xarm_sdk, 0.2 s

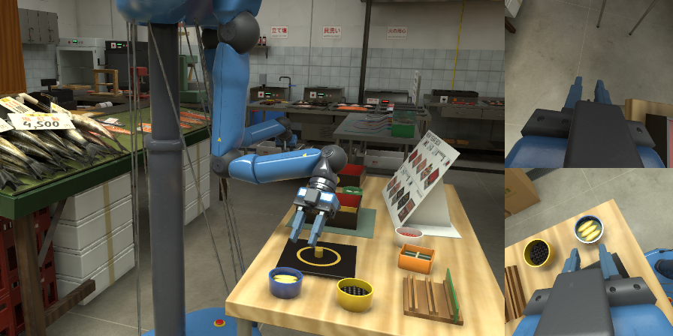R 192 -502 924, -47 -47 -75, -71 70 0, 38. L 472 535 900, 36 62 -69, 87 -50 0, 27. Base. Camera -138 -1411 1345, 21 94 -25, 98 -21 2
right.set_servo_cartesian([192.1, -502.1, 924.1, 179.7, -41.4, -134.2])
right.set_gripper_position(340)
left.set_servo_cartesian([471.6, 534.8, 899.9, 179.8, -46.0, 60.3])
left.set_gripper_position(240)
base.move(0.0, 0.0, 0.0)

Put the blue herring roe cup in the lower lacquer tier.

right.set_servo_cartesian([159.8, -535.6, 921.8, 180.0, -42.2, -143.1])
left.set_servo_cartesian([471.5, 534.7, 900.0, 179.8, -46.0, 60.3])
base.move(0.1, 0.0, 0.0)
